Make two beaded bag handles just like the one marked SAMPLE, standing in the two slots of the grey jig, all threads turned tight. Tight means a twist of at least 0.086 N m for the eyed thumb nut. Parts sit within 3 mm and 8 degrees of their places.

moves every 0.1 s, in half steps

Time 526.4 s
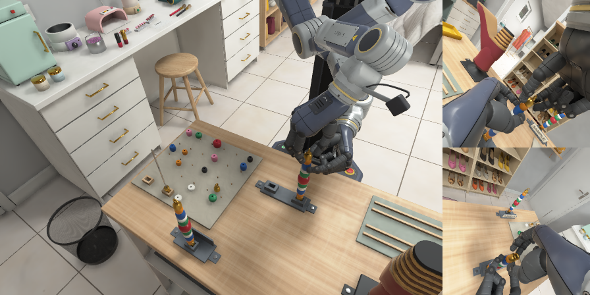C545 R534615353500600500404501471023t515528624i524566626m506566625r490540566l479539560e550588433 L535625353407518468468500595006t516467624i516438625m507455563r490457556l478459551e573612472

R500500504500416500500
R500498504498410501500
R499498503498406501500e480556532
R499498503500404500500
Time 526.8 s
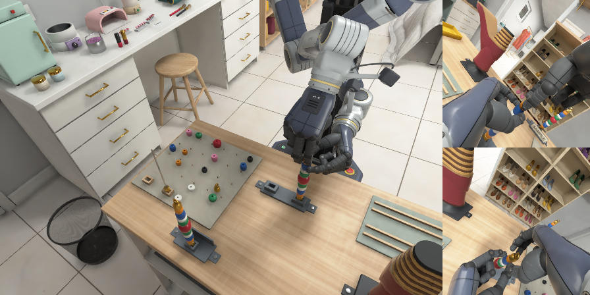C545 R534616353500600500446500416023t515528624i524566626m506566625r490540566l479539560e546604441 L534625353407518468468500595006t516467624i516438625m507455563r490457556l478459551e573612472

R498498501500406500500
R498500501500406500500
R499500503500404500500
R499498503500404500500
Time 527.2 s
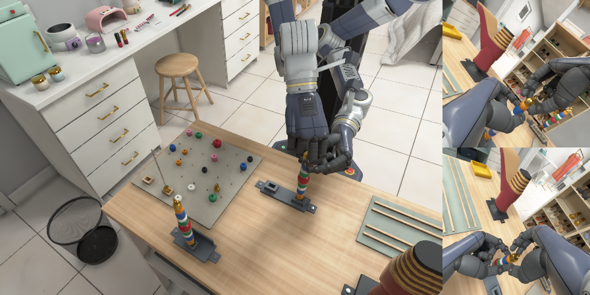C545 R533616353499600500516500401023t515528624i524566626m506566625r490540566l479539560e539607442 L534625353407518468468500595006t516467624i516438625m507455563r490457556l478459551e573612472

R499498503500406500500
R499498503499406498500
R499498503501406497500
R501498502502408499500
